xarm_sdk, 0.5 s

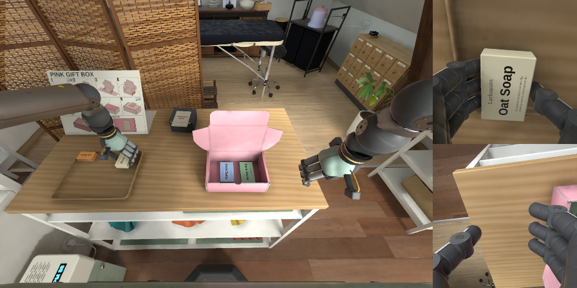R 401 -310 1033, 18 0 -98, 3 100 1, 53, tips 0 -36 145, 23 34 146, 0 34 146, -23 34 146. L 571 395 896, 0 0 -100, 2 100 0, 46, tips 0 33 144, 23 -31 146, 0 -31 146, -23 -31 146. Base. Head 0 49. Camera 134 0 1489, 66 0 -75, 0 -100 0
right.set_servo_cartesian([401.5, -309.9, 1033.1, 179.6, 10.4, 178.4])
right.set_gripper_position(354)
right.move_thumb(0.0, -35.8, 144.7)
right.move_index(23.0, 34.4, 146.2)
right.move_middle(0.0, 34.4, 146.4)
right.move_ring(-23.0, 34.4, 146.3)
left.set_servo_cartesian([571.5, 395.2, 896.3, 179.8, -0.3, 178.9])
left.set_gripper_position(309)
left.move_thumb(0.0, 32.8, 144.5)
left.move_index(23.0, -30.7, 146.4)
left.move_middle(0.0, -30.7, 146.3)
left.move_ring(-23.0, -30.7, 146.1)
base.move(0.0, 0.0, 0.0)
head.move(0.0, 48.6)

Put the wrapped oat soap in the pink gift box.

right.set_servo_cartesian([401.0, -310.1, 1033.3, 179.5, 10.4, 178.4])
right.move_thumb(0.0, -35.9, 144.6)
right.move_index(23.0, 34.5, 146.3)
right.move_middle(0.0, 34.7, 146.5)
right.move_ring(-23.0, 34.7, 146.4)
left.set_servo_cartesian([570.8, 394.5, 932.4, 179.8, -0.3, 178.8])
left.set_gripper_position(210)
left.move_thumb(0.0, 17.5, 140.8)
left.move_index(23.0, -21.4, 144.6)
left.move_middle(0.0, -21.5, 144.5)
left.move_ring(-23.0, -21.6, 144.2)
base.move(0.0, -0.1, 0.0)
head.move(0.1, 48.6)
